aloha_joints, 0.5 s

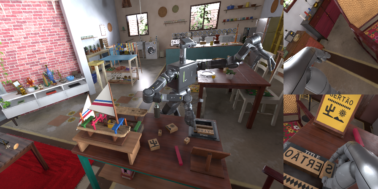R joints 54 74 -70 127 31 -81 117, 428 -352 993, 26 17 -95, 60 -80 2, 23, tips 14 20 124, 15 71 125, 6 45 63, -10 42 56, -22 42 51. L joints 97 27 -46 75 55 -108 31, 568 207 1343, 0 0 -100, -100 0 0, 96, tips 15 12 123, 21 -106 124, 4 -106 125, -13 -107 122, -28 -104 102. Torso joints 388. Base. Camera 891 -1081 1710, -76 47 -45, 56 82 -10
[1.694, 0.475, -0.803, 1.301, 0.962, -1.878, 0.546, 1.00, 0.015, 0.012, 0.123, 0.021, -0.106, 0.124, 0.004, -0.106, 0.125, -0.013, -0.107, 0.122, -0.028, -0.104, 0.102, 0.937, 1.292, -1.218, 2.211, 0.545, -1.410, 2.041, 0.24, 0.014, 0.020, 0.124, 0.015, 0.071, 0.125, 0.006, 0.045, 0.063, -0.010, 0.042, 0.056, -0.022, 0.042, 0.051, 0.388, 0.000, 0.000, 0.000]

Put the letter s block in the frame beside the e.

[1.694, 0.475, -0.803, 1.300, 0.962, -1.878, 0.546, 1.00, 0.015, 0.012, 0.123, 0.021, -0.106, 0.124, 0.004, -0.106, 0.125, -0.013, -0.107, 0.122, -0.028, -0.104, 0.102, 0.945, 1.234, -1.230, 2.167, 0.543, -1.458, 1.996, 0.08, 0.014, 0.029, 0.123, 0.016, 0.063, 0.123, 0.006, 0.045, 0.063, -0.011, 0.042, 0.056, -0.021, 0.041, 0.052, 0.388, 0.000, 0.000, 0.000]
